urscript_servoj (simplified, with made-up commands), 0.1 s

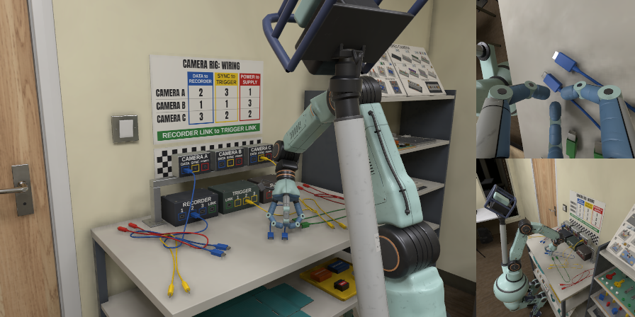R joints 11 8 109 20 81 24, 319 22 874, -40 39 -83, 60 -58 -56, 18, tips 0 -18 132, 15 9 132, -15 8 133. Torso joints 91. Base. Camera -403 773 1296, 77 -61 -20, -62 -79 0
servoj([0.1835, 0.1317, 1.9052, 0.3528, 1.4137, 0.4257])
rq_move(222)
set_thumb([0.000, -0.018, 0.132])
set_index([0.015, 0.009, 0.132])
set_middle([-0.015, 0.008, 0.133])
set_torso([0.091])
set_base([0.000, 0.000, 0.0000])

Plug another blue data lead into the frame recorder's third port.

servoj([0.1717, 0.1371, 1.9418, 0.3607, 1.3691, 0.4207])
set_thumb([0.000, -0.017, 0.133])
